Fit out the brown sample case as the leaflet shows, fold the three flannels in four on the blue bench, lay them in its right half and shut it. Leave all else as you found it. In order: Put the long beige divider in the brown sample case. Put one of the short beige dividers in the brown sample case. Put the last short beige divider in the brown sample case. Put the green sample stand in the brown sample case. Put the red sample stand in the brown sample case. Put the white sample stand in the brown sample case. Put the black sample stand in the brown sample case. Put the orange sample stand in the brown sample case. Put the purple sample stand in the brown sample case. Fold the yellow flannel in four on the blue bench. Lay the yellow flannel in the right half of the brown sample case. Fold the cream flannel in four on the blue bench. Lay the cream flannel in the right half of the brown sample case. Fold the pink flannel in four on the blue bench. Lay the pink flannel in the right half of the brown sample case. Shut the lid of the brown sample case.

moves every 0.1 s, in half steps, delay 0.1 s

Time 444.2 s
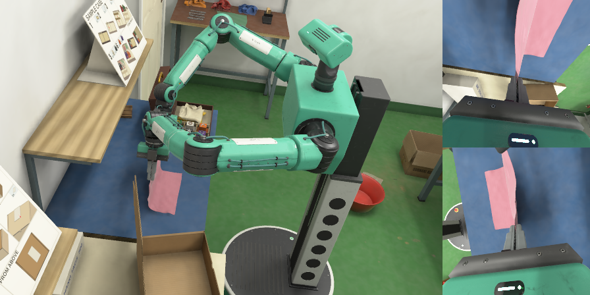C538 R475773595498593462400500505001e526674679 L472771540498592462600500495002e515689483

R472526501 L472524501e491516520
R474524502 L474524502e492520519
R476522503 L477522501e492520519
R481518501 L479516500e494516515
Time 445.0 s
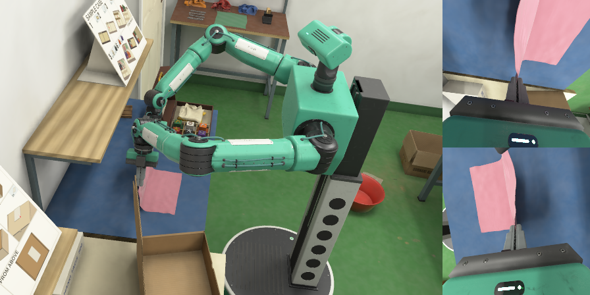C538 R465781595498593462400500505001e523683675 L463779540498592462600500495002e513695489

hold
hold
hold
R502498501
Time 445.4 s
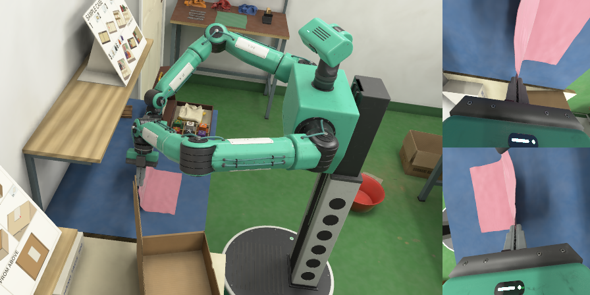C538 R466781595498593462400500505001e523683674 L463779540498592462600500495002e513695489

hold
R507500499501500503500 L507498499501502503500
R512500499503502506500e501500503 L514500499502502505500
R517500498504504509500e503494504 L522502496502504508500
R522502496505504512500e504488502 L525504495503506511500
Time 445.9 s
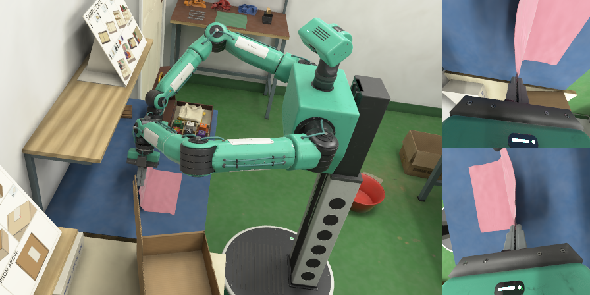C538 R467782595495593464400497506001e523682675 L464779540495593463600503494002e514694486

R527504496506504514500e503486499 L528506495504506514500
R527506496505506516500e502486496 L530508496503506515500
R526506498503506515500e502486496 L531510496504504514500
R528508499504504514500e500492496 L531512496502504513500
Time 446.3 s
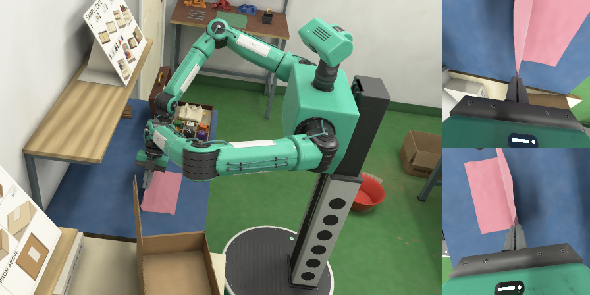C538 R471783595485593467401488510001e524678675 L469781539485593465599512490002e515693481

R529510497504504514500e500494496 L529514497502504513500
R529514497502504513500e498502495 L529514497502506513500
R526512498502504513500e497512501 L529514497502506513500
R526512498505504512500e498524512 L529514497502504513500
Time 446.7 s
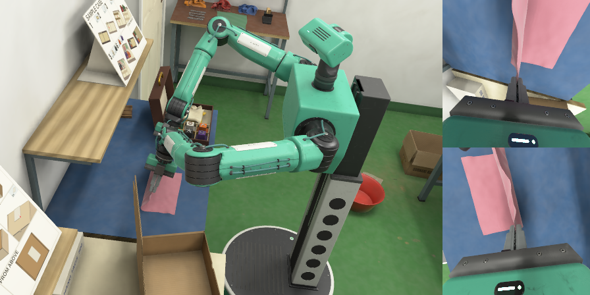C538 R477786594474592470404476513001e524676675 L476784538474591468596523486002e518694476

R525514500505504512500e498542521 L528516499502504513500
R525518500502504513500e499552527 L526516498502504513500
R525518500502504513500e501556528 L526518498501504512500
R525516500502504513500e501560523 L526520498501504512500
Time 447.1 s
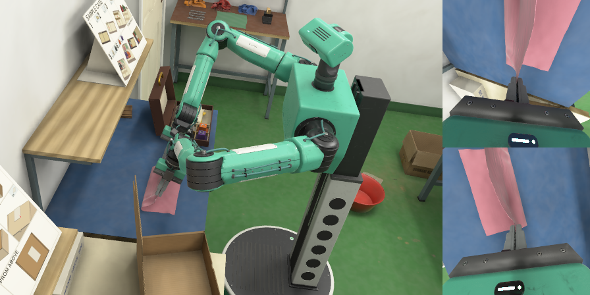C538 R482789594466590473406469514001e524683679 L481788538466589470594531484002e518696474

R523516499502504513500e500552516 L526520498502504513500
R522518498502504513500e498544504 L524520497502504513500
R522520498505504512500 L524522497501504512500
R522520498503504511500 L522522498501504510500
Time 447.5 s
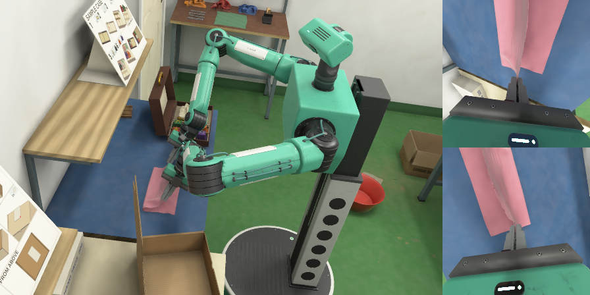C538 R487794593456587477410459517001e524695682 L487793537456585473590540481002e519700472

R523520499503502511500 L523522499503504511500
R521520500503502511500 L522522498503504511500
R522520498503502511500 L522524498501504510500
R522522498503502511500 L522526498501502510500
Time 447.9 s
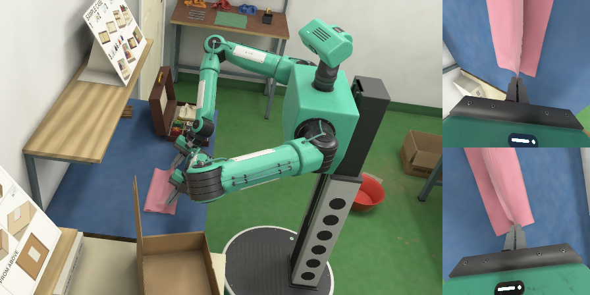C538 R491798593449583480414452517001e524702682 L491798537449582476586547479002e520705471

R519522499504502509500 L519524499501502510500e499522506
R516520500502502508500 L516520500502504508500
R513516500501502507500 L513516500501502507500
R511512501502502505500 L512514499500502504500e506526494
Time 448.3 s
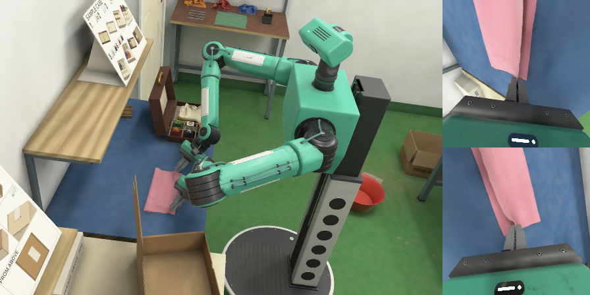C538 R494803593443580482418446518001e524709680 L495804537443579478582553478002e520710472

R507504499 Le506520492
L503500499
L502498501
hold
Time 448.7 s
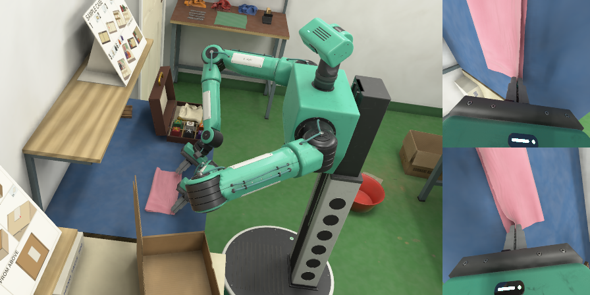C538 R496804593442579483419444518001e523710680 L496805537442578478581554478002e521712471

R502498501500500500514 L502498501500500500514
R504496502 L504496500
R506494501 L507492499
R511492501 L511492501
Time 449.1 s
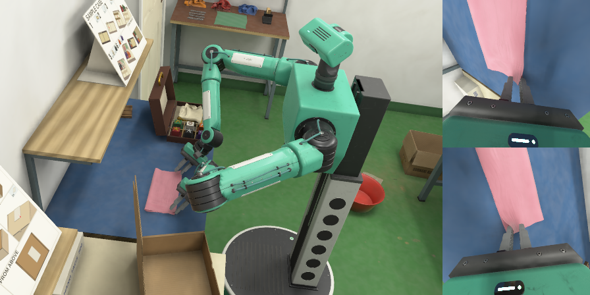C538 R496804593442580483419444518015e523710680 L496805537442578478581554478016e521712471

R513492500 L513492500
R516490500 L518488501
R521484500e499492497 L521484500
R523476499e498484499 L523476499
